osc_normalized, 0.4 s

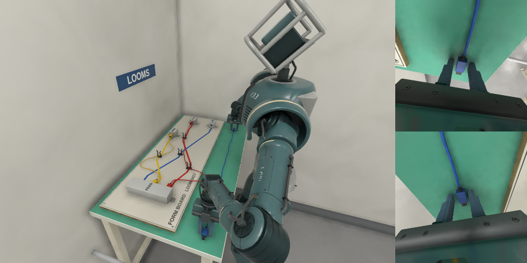R 191 -480 18, -1 -24 -97, 100 -6 0, 30. L 235 345 14, 3 27 -96, -100 6 -2, 30. Base. Camera 166 747 694, 21 -84 -51, -97 -25 1

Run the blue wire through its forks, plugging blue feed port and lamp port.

[-0.003, -0.003, -0.009, 0.000, 0.000, 0.000, 0.46, 0.000, -0.003, -0.009, 0.000, 0.000, 0.000, 0.46, 0.000, 0.000, 0.000]
